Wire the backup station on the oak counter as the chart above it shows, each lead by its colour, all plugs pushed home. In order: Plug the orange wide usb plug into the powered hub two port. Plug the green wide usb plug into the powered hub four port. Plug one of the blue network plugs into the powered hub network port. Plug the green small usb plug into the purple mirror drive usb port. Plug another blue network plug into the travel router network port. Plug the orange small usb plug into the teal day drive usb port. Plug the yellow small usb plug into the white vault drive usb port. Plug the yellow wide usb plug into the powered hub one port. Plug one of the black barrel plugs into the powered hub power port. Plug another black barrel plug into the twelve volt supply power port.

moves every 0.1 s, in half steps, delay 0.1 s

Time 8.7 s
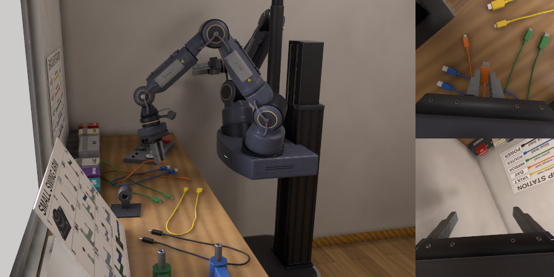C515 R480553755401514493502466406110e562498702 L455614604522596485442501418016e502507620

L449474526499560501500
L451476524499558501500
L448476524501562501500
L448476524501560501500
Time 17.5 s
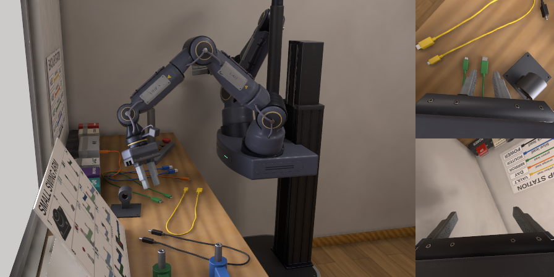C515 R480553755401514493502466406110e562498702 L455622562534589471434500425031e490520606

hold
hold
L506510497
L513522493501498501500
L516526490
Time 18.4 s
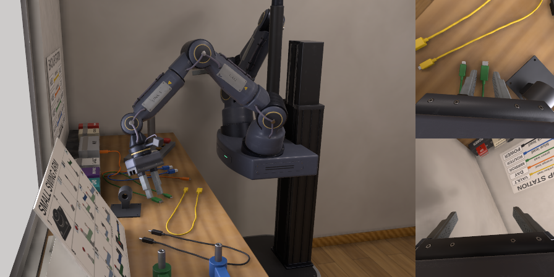C515 R480553755401514493502466406110e562498702 L458629559533590471434500425031e488523605

L504512499
hold
hold
L501502501500500500478
hold
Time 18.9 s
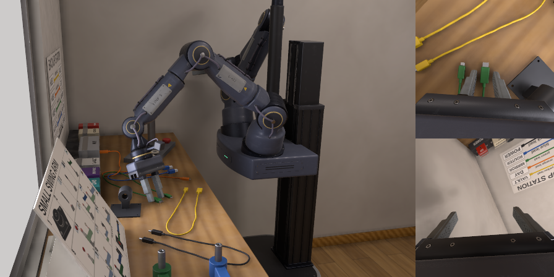C515 R480553755401514493502466406110e562498702 L459631559533590471434500425031e488524604

hold
hold
L501502499
hold
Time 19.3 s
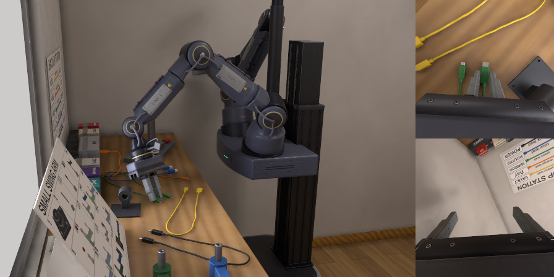C515 R480553755401514493502466406110e562498702 L459631559533590471434500425016e488524605

hold
hold
L499486499
L496468501
L482446510500502500500
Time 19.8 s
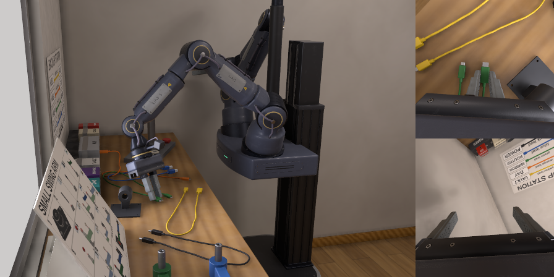C515 R480553755401514493502466406110e562498702 L458628559533590471434500425016e489522605

L463432520500508500500
L445424530500520500500
L435424537500530500500
L431428541500540500500
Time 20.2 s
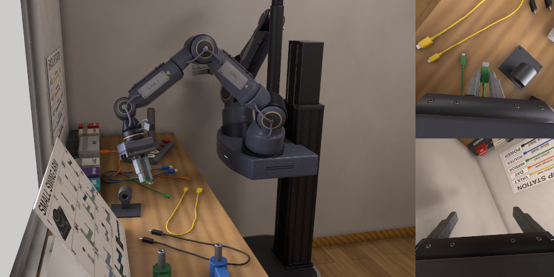C515 R480553755401514493502466406110e562498702 L446613565528590467424500435016e491518609

L435440546500548500500
L438448554500552500500
L447458562500552500500
L452468571500552500500
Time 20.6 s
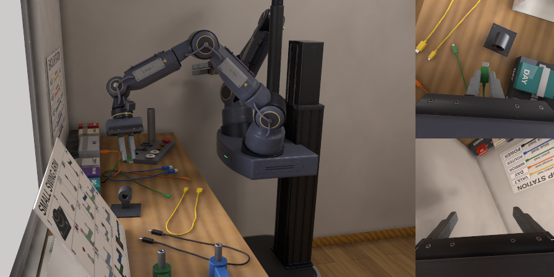C515 R480553755401514493502466406110e562498702 L434602575517590459407500463016e493515614

L458474579500552500500
L465482586499554501500
L473490586500552503500e518482518
L476494589501552501500
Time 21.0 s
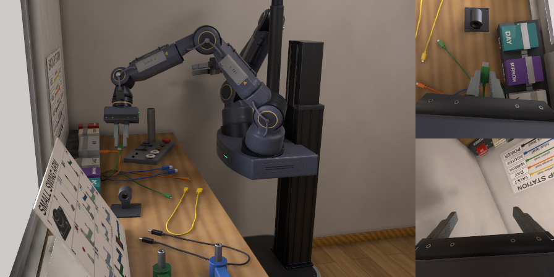C515 R480553755401514493502466406110e562498702 L424598595497590456400500507016e497511621

L479496592501552499500
L481498593500552500500
L481500591501552501500
L481502591501552501500
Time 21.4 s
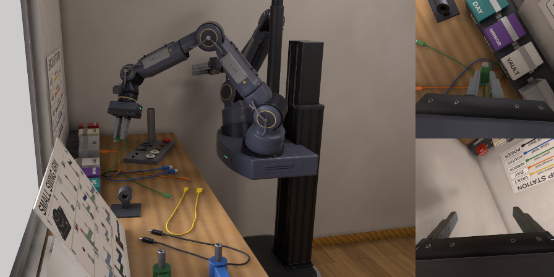C515 R480553756401514493502466406110e562498701 L419597615480590461411500546016e500508625

L481504593500552500500
L481508593500552500500
L481514591501552501500
L482524589501554501500
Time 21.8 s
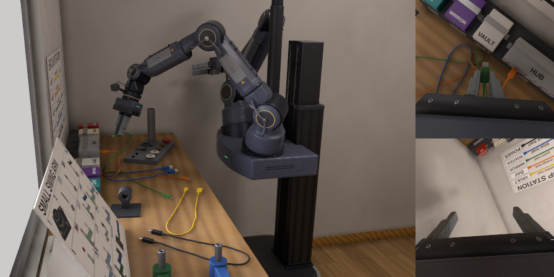C515 R480553756401514493502466406110e562498701 L415599634468590470433500574016e500509628

L486534585500552500500
L485548586500548500500
L482556586500542500500
L476558569501530501500
